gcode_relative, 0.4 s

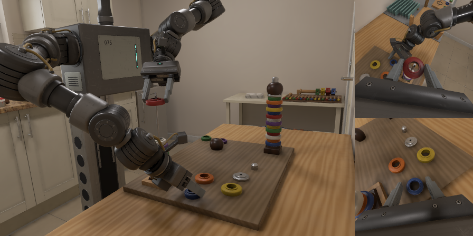R 613 -206 44, 21 69 -70, 96 -29 0, 60. L 485 -187 276, 31 -65 -70, -90 -43 0, 53. Camera 989 -715 379, -61 76 -22, 78 62 -5

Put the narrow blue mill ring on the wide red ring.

T1 G91 G1 X0.5 Y0.6 Z-4.6 A0.0 B0.1 C0.0 S19.6
T2 G91 G1 X0.1 Y-0.5 Z-75.0 A0.0 B0.0 C0.0 S43.5
